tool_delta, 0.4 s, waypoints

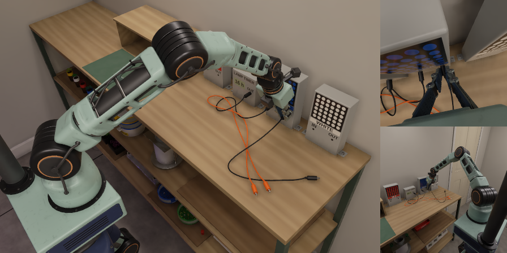R 259 799 880, 33 90 28, 65 0 -76, 13. Base. Camera 876, -6 69 73, 100 8 0

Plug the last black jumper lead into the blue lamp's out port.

R498498499500500500487 B500500500
